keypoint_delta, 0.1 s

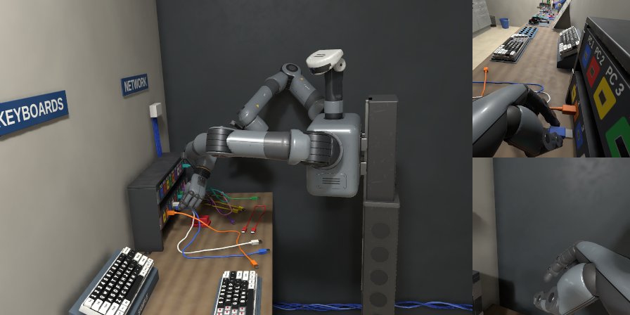R -56 394 1774, -61 73 33, 8 -35 93, 9, tips 26 28 124, 25 65 125, 6 44 75, -13 40 67. L -237 564 1501, -62 79 -2, -27 -18 95, 0, tips 17 -34 125, 24 -58 124, 6 -43 75, -13 -40 67. Base. Camera 674, -1 25 97, 100 5 0

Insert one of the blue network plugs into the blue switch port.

R500500500500499504499502496t500500500i500500500m500500500r500500500 L495498501507504495505502504t506474490i499519491m500500500r500500500 B500500500
